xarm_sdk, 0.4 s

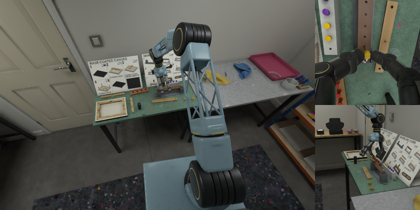R 842 33 146, -9 -17 -98, -99 -8 11, 9, tips 0 -17 176, 30 110 168, 0 15 178, -30 110 168. Camera 14 193 954, 60 -8 -80, -14 -99 0
arm.set_servo_cartesian([842.3, 33.0, 145.6, 173.8, -9.5, -84.1])
arm.set_gripper_position(49)
arm.move_thumb(0.0, -17.2, 175.6)
arm.move_index(30.3, 109.7, 167.9)
arm.move_middle(0.0, 14.9, 178.1)
arm.move_ring(-30.3, 110.1, 167.9)

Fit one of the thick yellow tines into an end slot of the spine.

arm.set_servo_cartesian([842.1, 33.0, 113.1, 173.8, -9.5, -84.1])
arm.set_gripper_position(0)
arm.move_thumb(0.0, -13.9, 174.3)
arm.move_index(30.3, 109.8, 167.9)
arm.move_middle(0.0, 9.1, 176.3)
arm.move_ring(-30.3, 110.0, 168.0)
